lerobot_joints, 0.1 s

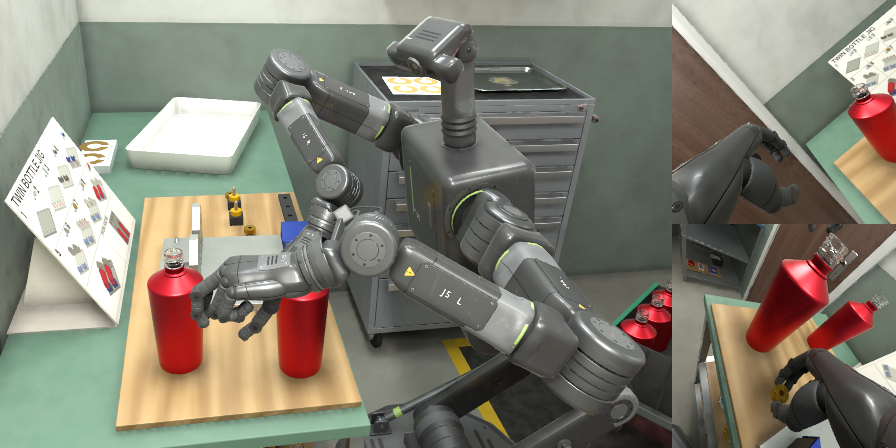R joints 126 7 -108 124 63 -57 90, 356 103 57, 0 0 -100, 76 65 0, 19, tips 15 29 124, 24 63 125, 6 63 125, -10 41 57, -21 41 52. L joints 120 89 -85 114 82 -53 20, 512 398 238, 42 -8 -91, -89 15 -42, 40, tips 15 -19 124, 24 -75 126, 7 -74 125, -10 -40 66, -21 -39 59. Torso joints 173. Base. Camera 536 1123 762, -19 -87 -46, -98 19 5
{"right_j1.pos": 125.6, "right_j2.pos": 7.1, "right_j3.pos": -108.2, "right_j4.pos": 124.0, "right_j5.pos": 62.6, "right_j6.pos": -57.4, "right_j7.pos": 90.3, "right_grip.pos": 20, "right_thumb_x.pos": 15.3, "right_thumb_y.pos": 28.9, "right_thumb_z.pos": 124.1, "right_index_x.pos": 24.3, "right_index_y.pos": 63.4, "right_index_z.pos": 125.3, "right_middle_x.pos": 6.5, "right_middle_y.pos": 63.3, "right_middle_z.pos": 124.9, "right_ring_x.pos": -9.8, "right_ring_y.pos": 41.5, "right_ring_z.pos": 57.0, "right_little_x.pos": -21.5, "right_little_y.pos": 41.0, "right_little_z.pos": 52.0, "left_j1.pos": 119.6, "left_j2.pos": 89.2, "left_j3.pos": -84.6, "left_j4.pos": 114.2, "left_j5.pos": 81.9, "left_j6.pos": -53.1, "left_j7.pos": 20.2, "left_grip.pos": 42, "left_thumb_x.pos": 14.6, "left_thumb_y.pos": -19.1, "left_thumb_z.pos": 124.1, "left_index_x.pos": 23.8, "left_index_y.pos": -74.6, "left_index_z.pos": 125.5, "left_middle_x.pos": 6.6, "left_middle_y.pos": -74.0, "left_middle_z.pos": 124.9, "left_ring_x.pos": -9.8, "left_ring_y.pos": -40.0, "left_ring_z.pos": 65.8, "left_little_x.pos": -21.3, "left_little_y.pos": -39.3, "left_little_z.pos": 59.4, "t1.pos": 173.4, "forward.pos": 0.0, "left.pos": 0.0, "turn_left.pos": 0.0}

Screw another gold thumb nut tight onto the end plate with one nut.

{"right_j1.pos": 128.7, "right_j2.pos": 14.9, "right_j3.pos": -107.5, "right_j4.pos": 121.0, "right_j5.pos": 72.3, "right_j6.pos": -50.6, "right_j7.pos": 72.2, "right_grip.pos": 5, "right_thumb_x.pos": 17.3, "right_thumb_y.pos": 49.3, "right_thumb_z.pos": 117.6, "right_index_x.pos": 21.7, "right_index_y.pos": 53.0, "right_index_z.pos": 121.4, "right_middle_x.pos": 6.0, "right_middle_y.pos": 53.5, "right_middle_z.pos": 121.0, "right_ring_x.pos": -10.6, "right_ring_y.pos": 42.2, "right_ring_z.pos": 56.4, "right_little_x.pos": -21.0, "right_little_y.pos": 40.7, "right_little_z.pos": 52.2, "left_j1.pos": 119.6, "left_j2.pos": 89.1, "left_j3.pos": -84.6, "left_j4.pos": 114.2, "left_j5.pos": 81.9, "left_j6.pos": -53.1, "left_j7.pos": 20.3, "left_grip.pos": 42, "left_thumb_x.pos": 14.7, "left_thumb_y.pos": -19.2, "left_thumb_z.pos": 124.1, "left_index_x.pos": 23.8, "left_index_y.pos": -74.6, "left_index_z.pos": 124.9, "left_middle_x.pos": 6.6, "left_middle_y.pos": -74.1, "left_middle_z.pos": 124.9, "left_ring_x.pos": -9.9, "left_ring_y.pos": -40.1, "left_ring_z.pos": 65.1, "left_little_x.pos": -20.7, "left_little_y.pos": -39.4, "left_little_z.pos": 59.6, "t1.pos": 173.6, "forward.pos": 0.0, "left.pos": 0.0, "turn_left.pos": 0.0}
